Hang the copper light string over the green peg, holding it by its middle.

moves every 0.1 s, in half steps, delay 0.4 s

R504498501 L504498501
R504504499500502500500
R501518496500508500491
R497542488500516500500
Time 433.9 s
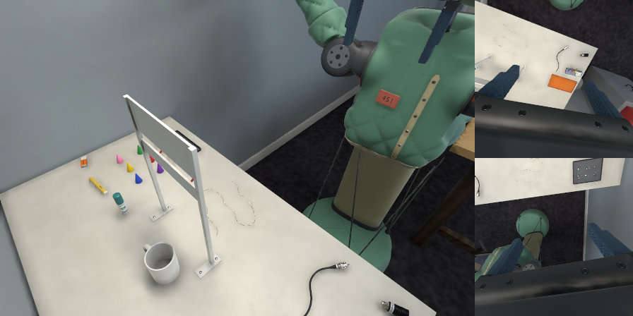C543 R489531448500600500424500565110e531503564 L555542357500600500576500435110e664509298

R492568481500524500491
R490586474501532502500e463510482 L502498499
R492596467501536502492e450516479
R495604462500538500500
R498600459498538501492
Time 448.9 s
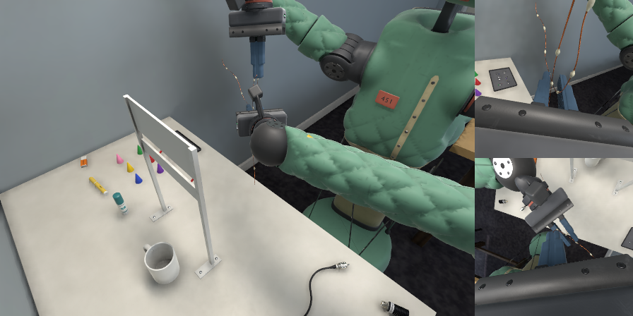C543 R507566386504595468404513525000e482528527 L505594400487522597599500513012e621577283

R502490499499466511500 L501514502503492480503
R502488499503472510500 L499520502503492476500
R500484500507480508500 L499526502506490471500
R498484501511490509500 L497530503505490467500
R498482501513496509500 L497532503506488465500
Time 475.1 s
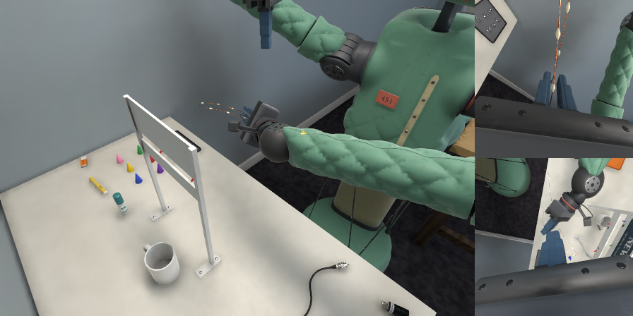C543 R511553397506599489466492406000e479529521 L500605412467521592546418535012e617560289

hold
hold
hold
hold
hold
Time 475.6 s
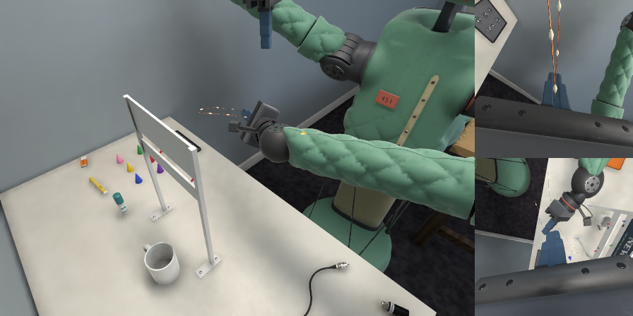C543 R511553397506599489466492406000e479529521 L500605412467521592546418535000e617560289

hold
hold
hold
hold
hold
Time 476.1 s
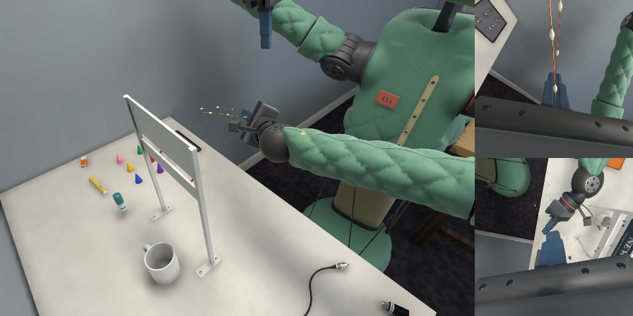C543 R511553397506599489466492406000e479529521 L500605412467521592546418535000e617560289

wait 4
R502498501500502500530 L504496499497500505500
R499498504502506499500 L504496499497500511500
R496500507503514497500 L504498499493500519500
R494500508503518495500 L506502498489502526500
R492502509505520494500 L508500498488502531500
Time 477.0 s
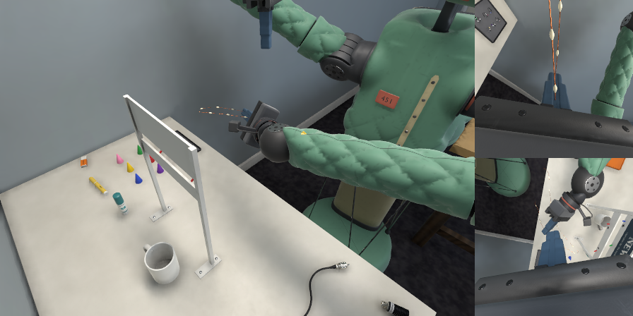C543 R511553397506599489466492406000e479529521 L500605412467521592546418535000e617560289

R490504509505522494500 L505500496487502533500
R492504509505524494500 L505500496487502535500
R491504511505524494500 L505500496487502535500
R491504511505522494500 L507500496487502533500
R492504509505522494500 L507500496487502533500
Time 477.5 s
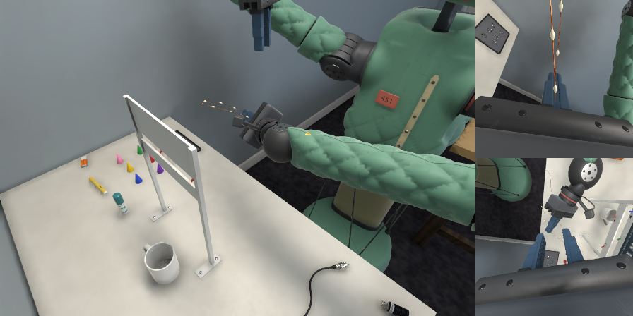C543 R509554398508599491455496411030e479530523 L500605411464522591560431540000e619565287

R492504509505522494500e493512498 L506500498487502533500
R492506509505522494500e491514498 L506500498489500532500
R492506509505522494500 L505500496489500532500
R492508509505524494500 L507500496487502535500
R494508508505522494500 L508498498487502533500
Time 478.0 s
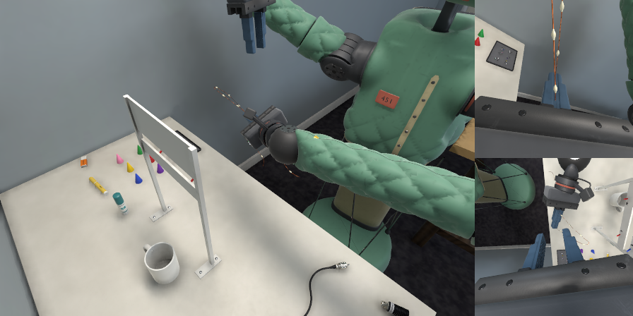C543 R506556401512599493437502423030e479531525 L501606410459521589578458546000e621572284

R496510507505522494500 L508498498487502533500
R497510505505520496500 L506498498488502531500e499540498
R499508504505518496500 L505500496489502528500
R501506502503512497500 L505500496492500523500
R501506502501508498500 L506498498495500518500
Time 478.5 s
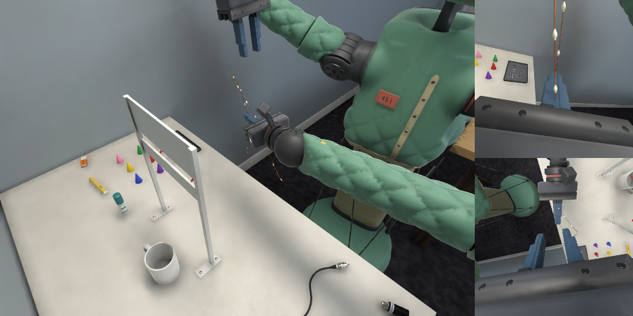C543 R503559403516598494422509438030e479534528 L502607409454518587587489548000e624582282

R502502501 L504496501495500512500
R504500501 L504496501496500507500
R504498501
hold
L502498499
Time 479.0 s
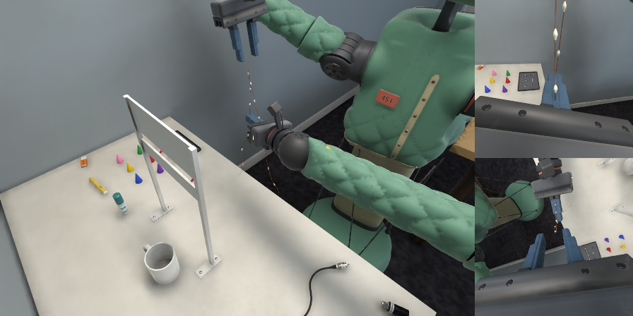C543 R501562404519598495415514449030e479534529 L502607409451514586587514547000e626589280

hold
hold
hold
hold
R508504500
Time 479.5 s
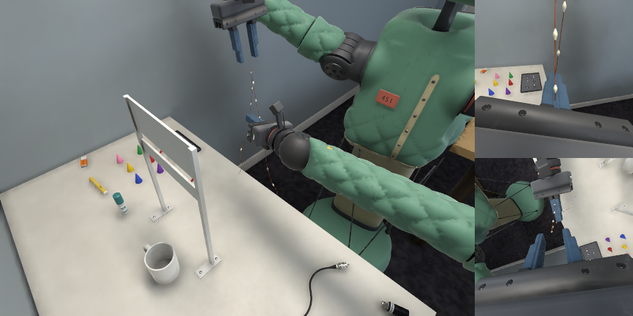C543 R501562404519598495415514450030e479535529 L502607409451514586587517547000e626590280

R512514499
R514526498
R514530498e491516490
R512528497e489516491
R510524497
R508514500
R506508500
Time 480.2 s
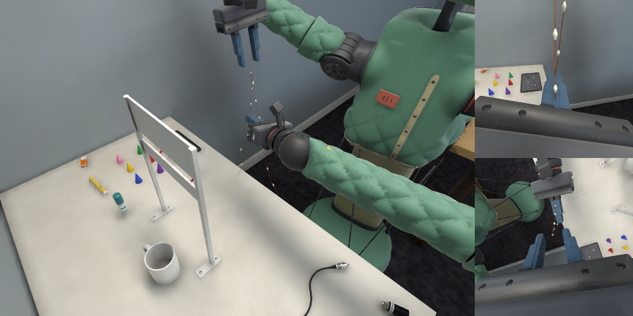C543 R503566403519598495415514450030e478535529 L502607409451514586587517547000e626590280

L504496501
R504498501
R504496501500500500470
hold
hold
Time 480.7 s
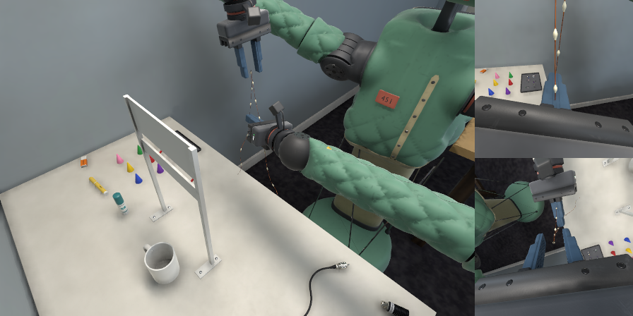C543 R504572403519598495415514450030e477538529 L502607409451514586587517547000e626590280

hold
hold
hold
hold
hold
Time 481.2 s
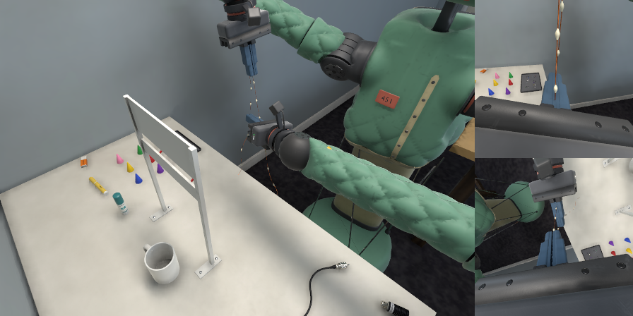C543 R504572403519598495415514450000e477538529 L502607409451514586587517547000e626590280

hold
hold
hold
hold
hold
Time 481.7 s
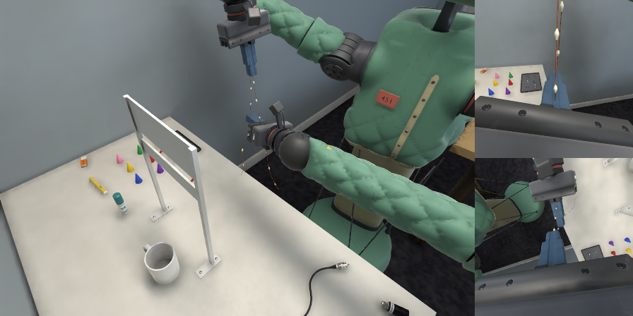C543 R504572403519598495415514450000e477538529 L502607409451514586587517547000e626590280

hold
hold
hold
L504496501500500500540
L504496501500500500540
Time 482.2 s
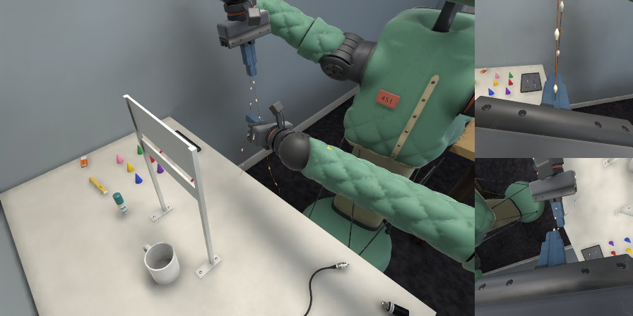C543 R504572403519598495415514450000e477538529 L502607409451514586587517547000e626590280

L502498499500500500540
L502498499500500500539
hold
hold
hold
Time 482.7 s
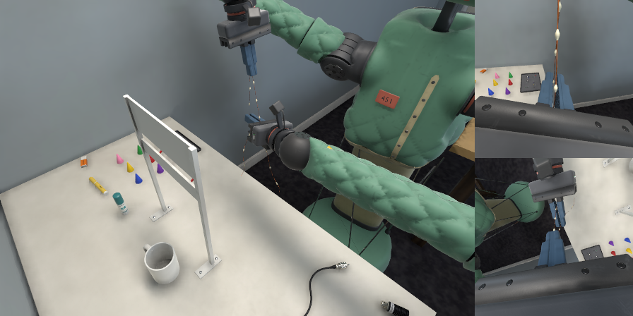C543 R504572403519598495415514450000e477538529 L503607409451514586587517547017e626590280

hold
hold
hold
hold
L507496496
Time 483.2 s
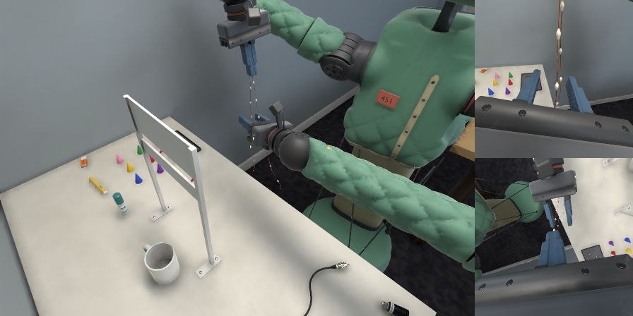C543 R504572403519598495415514450000e477538529 L502607409451514586587517547045e626590280

L509494489
L517492478
L524492468
Re496502495 L533490457e542510481
L539488447e554510478
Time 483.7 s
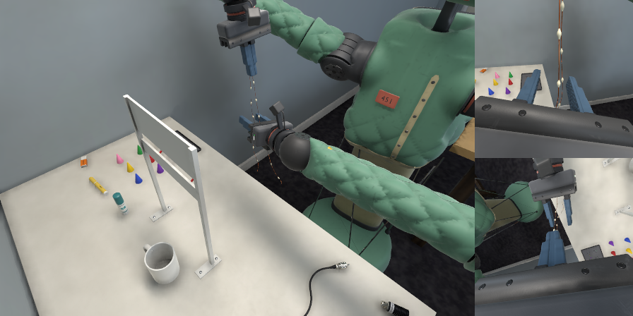C543 R504572403519598495415514450000e477538529 L503607408451514586587517547045e626590280

L549486440e564508477
L558488435e574508476
L568488434e586510475
L577488442e587514479
L581488455e588512480
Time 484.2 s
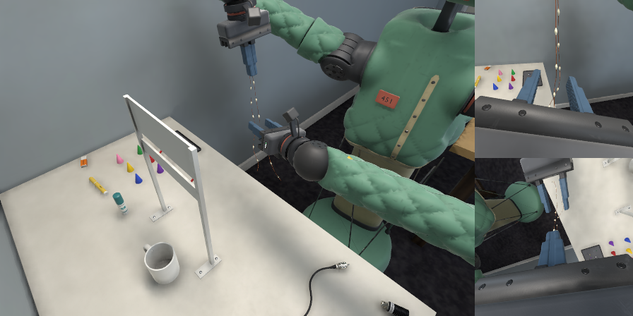C543 R504572403519598495415514450000e477538529 L510605397451514586587517547045e637590276

L583492469e582510487
L573496485e566508491
L560500497e550506494
L540498503e527504498
L526496503
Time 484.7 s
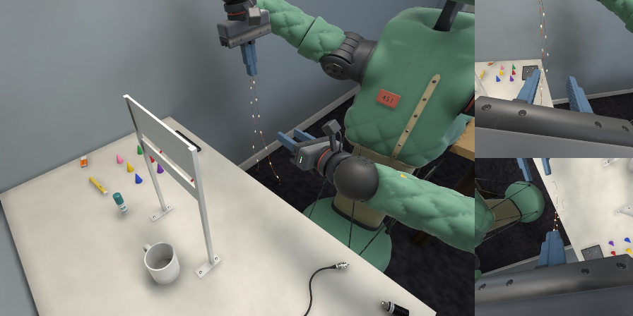C543 R504572403519598495415514450000e477537529 L529603382451514586587517547045e661590269

L514500504
hold
hold
hold
hold
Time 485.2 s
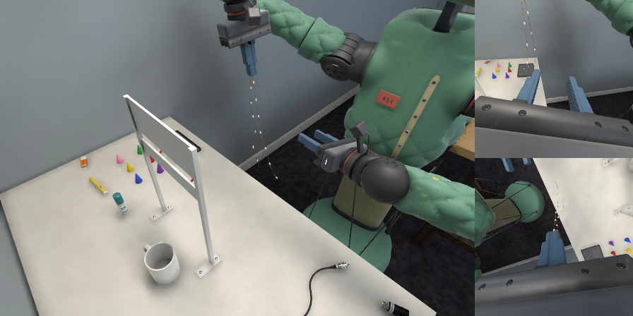C543 R504572403519598495415514450000e477538529 L540603381451514586587517547045e674589268

hold
hold
hold
hold
hold
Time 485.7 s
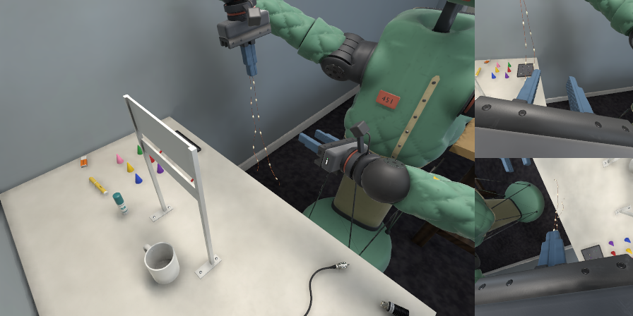C543 R504572403519598495415514450000e477538529 L540603381451514586587517547045e674589268

hold
hold
hold
hold
hold
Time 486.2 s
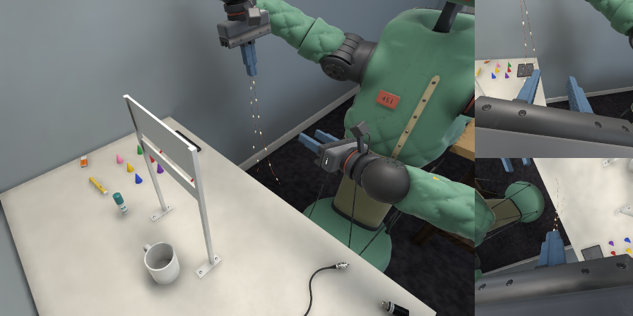C543 R504572403519598495415514450000e477538529 L540603382451514586587517547045e674589268

hold
hold
hold
hold
hold
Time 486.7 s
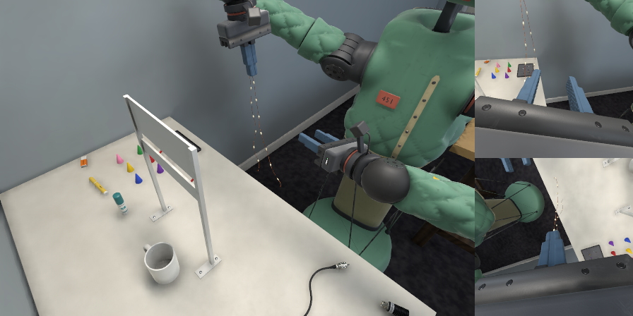C543 R504572403519598495415514450000e477538529 L540603382451514586587517547045e674589268

hold
hold
hold
hold
hold
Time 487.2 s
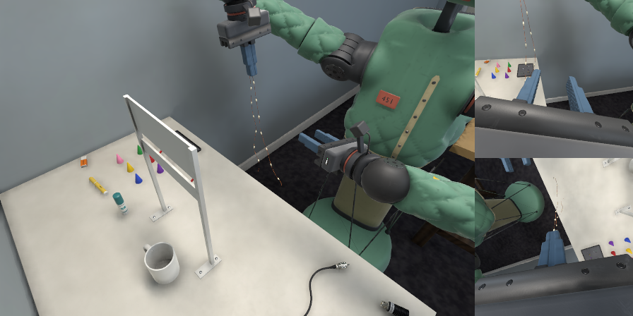C543 R504572403519598495415514450000e477538529 L540603382451514586587517547045e674589268

hold
hold
hold
hold
hold
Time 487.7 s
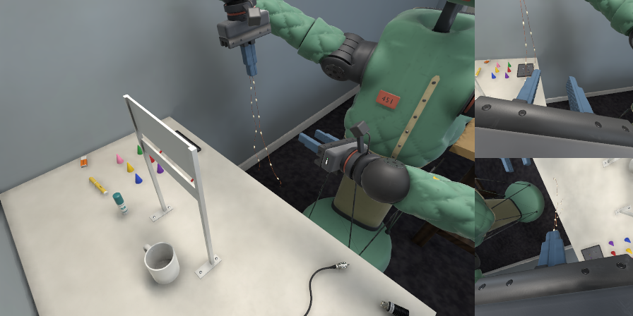C543 R504572403519598495415514450000e477538529 L540603382451514586587517547045e674589268

hold
hold
hold
hold
R498498494
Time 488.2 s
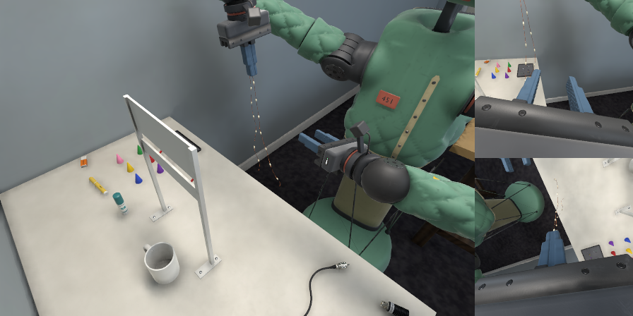C543 R504572403519598495415514450000e477538529 L540603382451514586587517547045e674589268

R490500488501500502500
R477506478498498507500
R463510467498494513500 L504498499
R449516453496492522500e490484453
R437520441496490528500e488482445
R431524437494488531500e489482441
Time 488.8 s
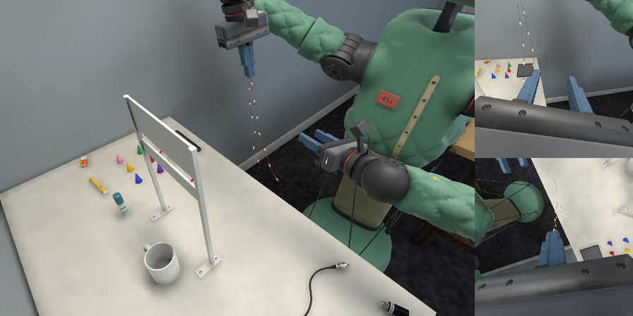C543 R502572401518598495415513450000e477537528 L540603382451514586587517547045e674589268

R428526433493488533500e491482440
R431524437493488533500e491486442
R434522438494488531500
R442518446495490526500
R448516451495490524500
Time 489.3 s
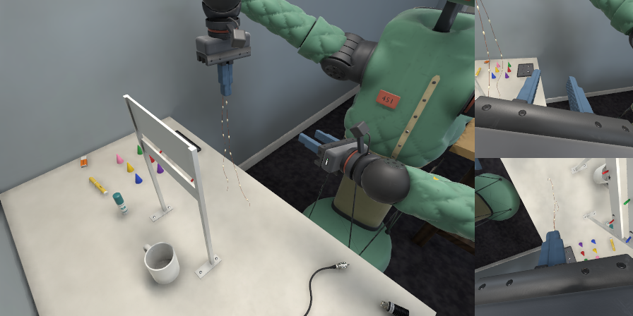C543 R486578387498600492419494442000e476533518 L540603381451514586587517547045e674589268

R457512459495494520500
R465510465497496511500
R470510469498498507500e490506459
R478510475
R480508481
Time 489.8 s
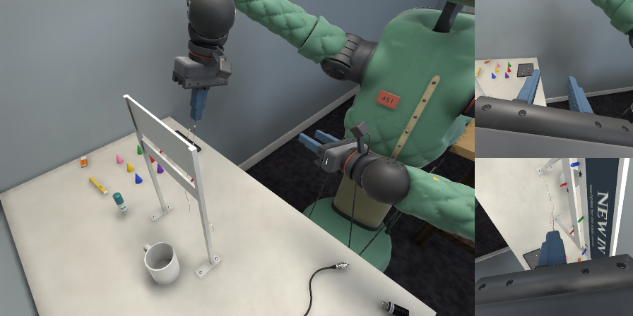C543 R470584372475596487429473435000e475530507 L540603381451514586587517547045e674589268

R482506482
R485508484
R485508486
R488510489
R491512492
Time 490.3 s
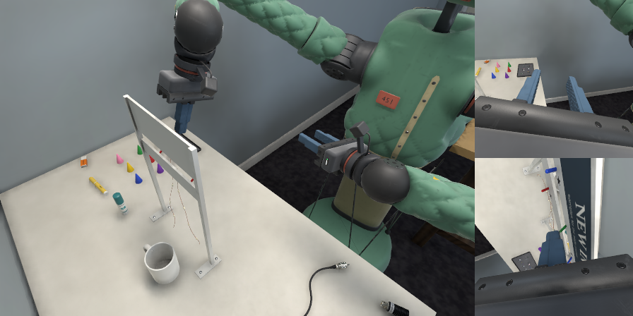C543 R462588365472595486431469435000e473530500 L540603381451514586587517547045e674589268

R494510495
R497506497
hold
hold
hold
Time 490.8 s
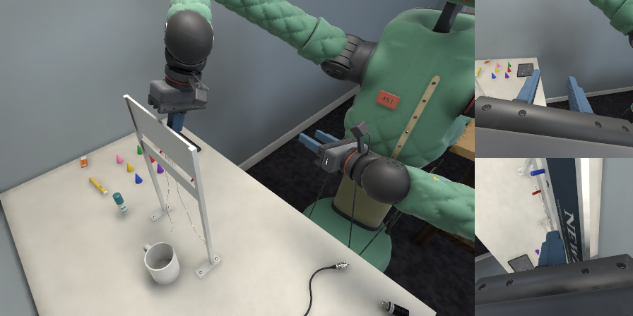C543 R458591362471595485431469435000e473530497 L540603381451514586587517547045e674589268

R502496501
hold
hold
R502496501
hold
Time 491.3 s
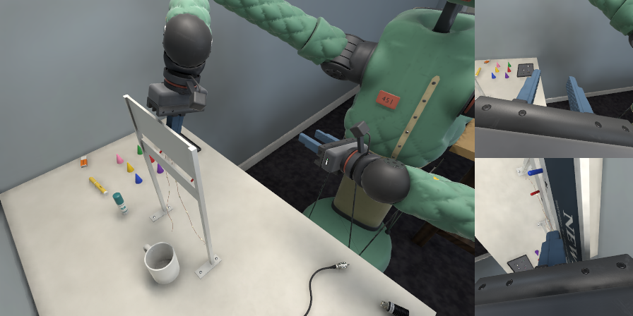C543 R457592362471595485431469435000e472531496 L540603381451514586587517547045e674589268

hold
hold
hold
hold
hold
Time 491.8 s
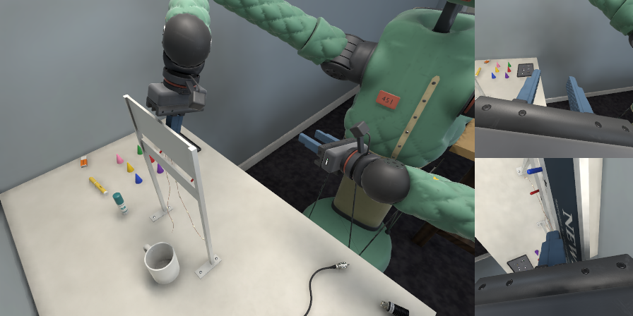C543 R457592362471595485431469435000e472531497 L540603381451514586587517547045e674589268

hold
hold
hold
hold
hold
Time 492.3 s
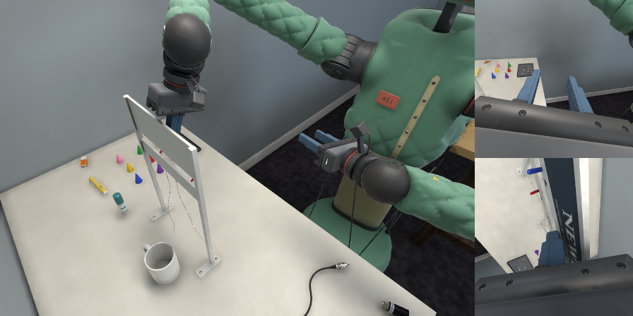C543 R457592362471595485431469435000e472531497 L540603381451514586587517547045e674589268

R502496501500500500510
R502496501500500500508
hold
hold
hold
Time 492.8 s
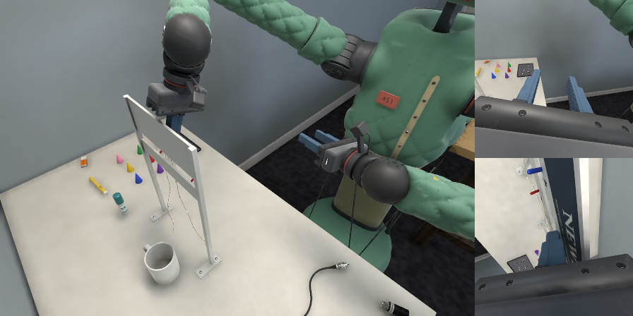C543 R457592362471595485431469435000e472531497 L540603381451514586587517547045e674589268

hold
hold
hold
hold
hold
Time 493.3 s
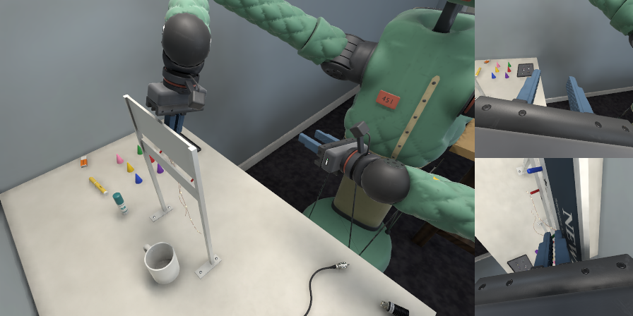C543 R457592362472595485431469435006e472531497 L540603381451514586587517547045e674589268

hold
hold
hold
hold
hold
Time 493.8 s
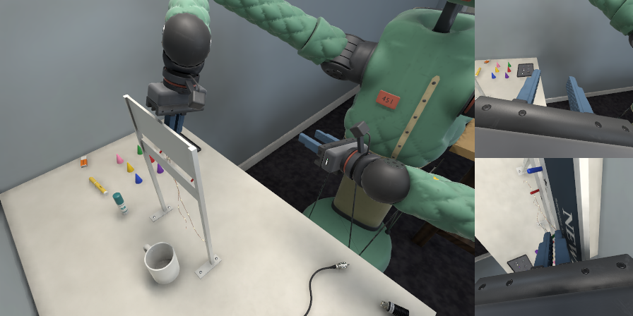C543 R457592362472595485431469435006e472531497 L540603381451514586587517547045e674589268

hold
hold
hold
hold
hold
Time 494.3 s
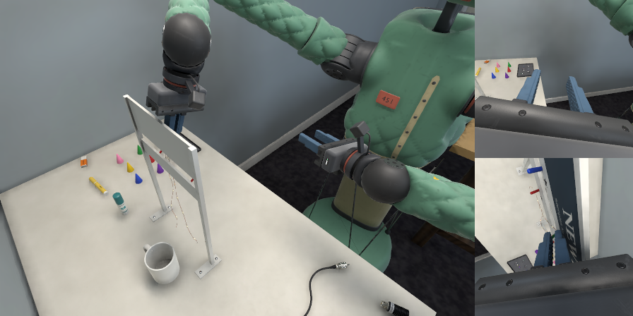C543 R457592362472595485431469435006e472531497 L540603381451514586587517547045e674589268

hold
hold
hold
hold
hold
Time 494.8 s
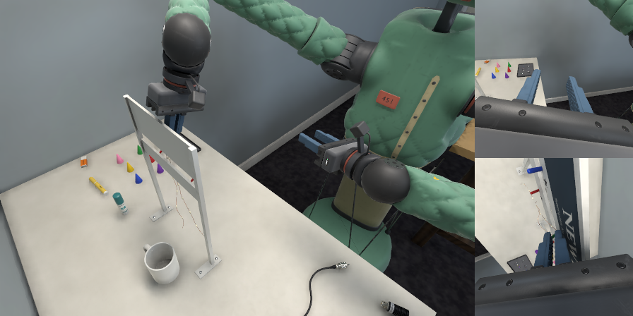C543 R457592362472595485431469435006e472531497 L540603381451514586587517547045e674589268

hold
hold
hold
hold
hold
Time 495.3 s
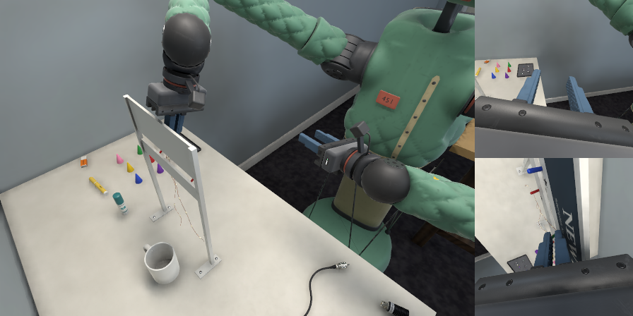C543 R457592362472595485431469435006e472531497 L540603381451514586587517547045e674589268

hold
hold
R507492504
R513486509500500500509
R524478518
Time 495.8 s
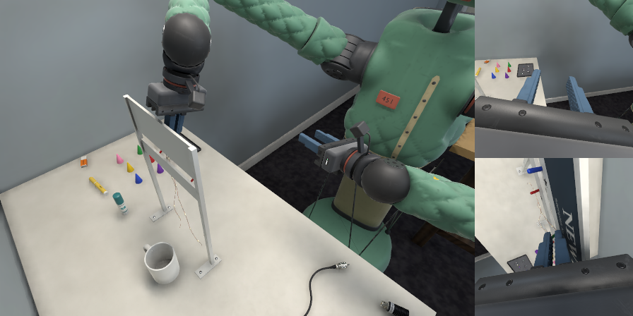C543 R457592362472595485431469435006e472531497 L540603381451514586587517547045e674589268

R533470528500500500519e501502510
R545460539e502500522
R551454547500500500511e507496529
R559452552e510492533
R562454555500500500511e511494532
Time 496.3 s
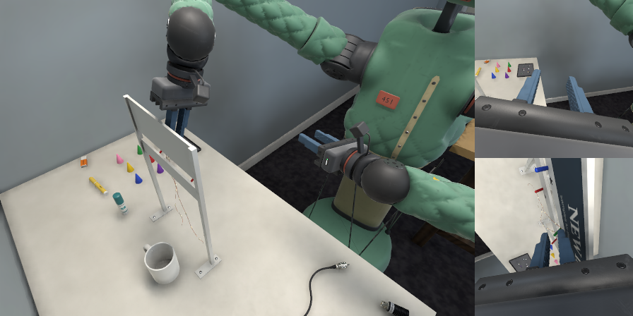C543 R460589364472595485431469435025e473530499 L540603381451514586587517547045e674589268

R556460548e508496527
R544468537502500499511e505498517
R531478526
R519486515
R510490507
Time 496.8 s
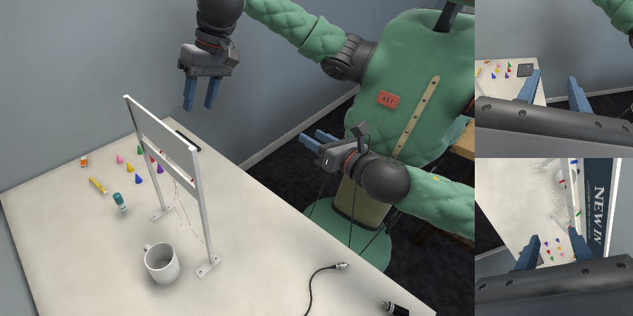C543 R473578377471595485431468435049e476529511 L540603381451514586587517547045e674589268

hold
hold
hold
hold
hold
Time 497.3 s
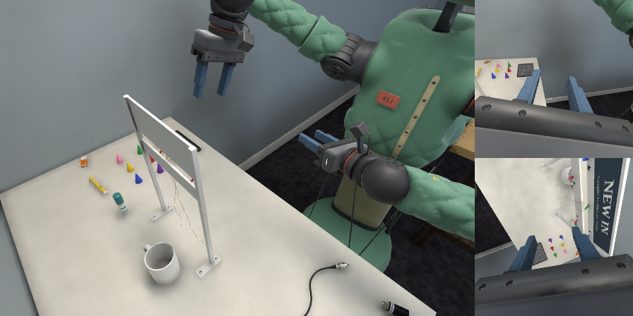C543 R479574382472595485431469435060e477529516 L540603381451514586587517547045e674590268

R506498498
hold
hold
hold
hold
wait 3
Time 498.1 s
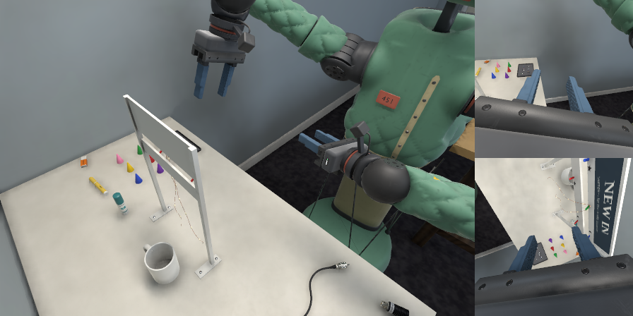C543 R479575382472595486431469435060e477528515 L540603381451514586587517547045e674589268

hold
hold
hold
hold
hold
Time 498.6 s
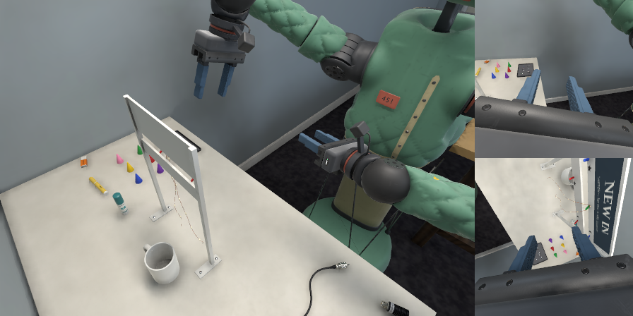C543 R479575382472595486431469435060e477528515 L540603381451514586587517547045e674589268

done
